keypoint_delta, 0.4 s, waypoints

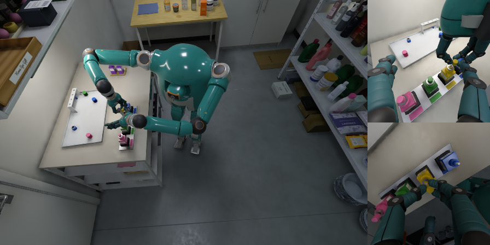R -442 874 644, 2 100 10, 45 -9 89, 5, tips 0 -12 145, 12 7 146, -12 13 147. L -438 833 555, -77 47 43, 52 7 85, 126, tips 0 75 145, 12 -74 147, -12 -74 147. Base. Camera 1874, -4 85 52, 100 5 0

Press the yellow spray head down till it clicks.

R495508478502495540498491531t500504498i500498499m500495498 L500500500t500499501 B500500500
